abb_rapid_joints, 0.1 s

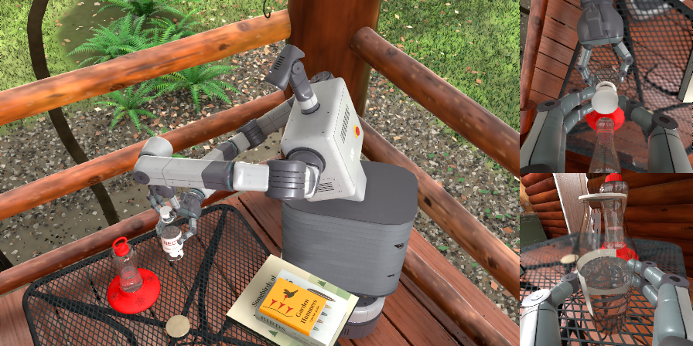R joints 78 -17 -69 66 -120 22 -106, 531 460 825, 20 96 -18, 98 -21 0, 58, tips 0 -37 145, 12 37 146, -12 38 147. L joints 29 135 -9 100 -46 81 159, 530 457 949, 0 0 -100, -93 37 0, 27, tips 0 22 144, 12 -22 146, -12 -23 146. Torso joints 59. Camera 13 1406 2127, 16 -70 -70, -97 -23 0
T_ROB_R: MoveAbsJ [77.8,-17.2,-68.9,66.5,-119.8,21.8,-105.7], vmax, fine, tool0;
T_ROB_R: g_MoveTo 57.5;
T_ROB_R: Set_thumb [0.0,-37.1,144.5];
T_ROB_R: Set_index [11.5,37.1,146.4];
T_ROB_R: Set_middle [-11.5,37.9,146.5];
T_ROB_L: MoveAbsJ [29.5,135.0,-9.2,100.4,-46.2,81.1,159.4], vmax, fine, tool0;
T_ROB_L: g_MoveTo 27.5;
T_ROB_L: Set_thumb [0.0,22.3,144.4];
T_ROB_L: Set_index [11.5,-21.9,146.0];
T_ROB_L: Set_middle [-11.5,-22.6,146.1];
Set_torso [59.2];

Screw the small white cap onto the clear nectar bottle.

T_ROB_R: MoveAbsJ [77.8,-17.1,-68.9,66.5,-119.9,21.8,-105.7], vmax, fine, tool0;
T_ROB_R: g_MoveTo 42.7;
T_ROB_R: Set_thumb [0.0,-8.6,136.7];
T_ROB_R: Set_index [11.5,13.5,141.4];
T_ROB_R: Set_middle [-11.5,13.3,141.5];
T_ROB_L: MoveAbsJ [29.3,134.9,-9.6,101.0,-46.4,80.4,160.0], vmax, fine, tool0;
T_ROB_L: g_MoveTo 13.1;
T_ROB_L: Set_thumb [0.0,-2.2,133.5];
T_ROB_L: Set_index [11.5,-1.4,138.1];
T_ROB_L: Set_middle [-11.5,-1.1,138.4];
